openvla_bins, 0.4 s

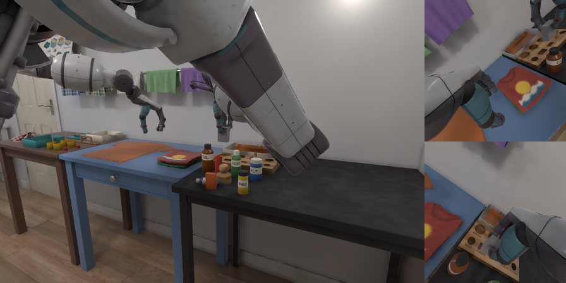R 48 -60 1009, 3 98 21, 44 -20 87, 25, tips 22 36 153, 30 81 154, 6 80 154. L -287 -63 1103, 1 98 20, -68 16 -72, 60, tips 22 -18 153, 30 -98 154, 6 -98 154. Base. Camera 1120, -1 -98 -21

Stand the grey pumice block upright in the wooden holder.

147 162 159 128 132 127 21 128 128 128 128 128 128 129 127 127 128 128 128 128 128 128 130 128 128 128 128 128 128 128 128 128 128 128 128
